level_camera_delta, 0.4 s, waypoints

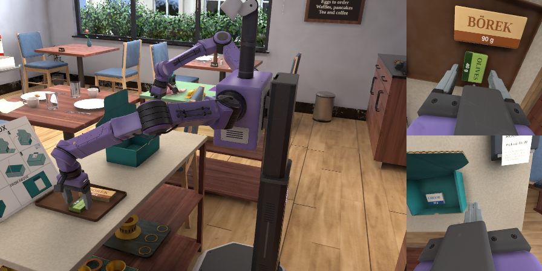R -227 537 1735, -22 98 -1, 26 7 96, 0. L -419 692 1096, 5 98 17, 95 0 -32, 72. Base. Camera 722, 1 36 93, 100 -3 0

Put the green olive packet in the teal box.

R500500500500500500505 L500507501500500500490 B500500500
